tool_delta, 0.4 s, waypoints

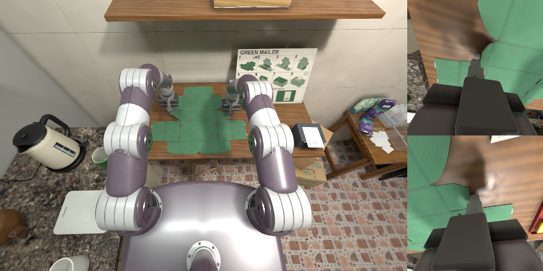R 147 779 580, 1 100 -1, 100 -1 2, 0. L -176 731 573, -1 100 3, 100 1 3, 0. Base. Head 0 60. Camera 791, 0 87 50, 100 0 0

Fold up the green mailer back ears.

R500499502501500500500 L498562515499506500500 B500500500
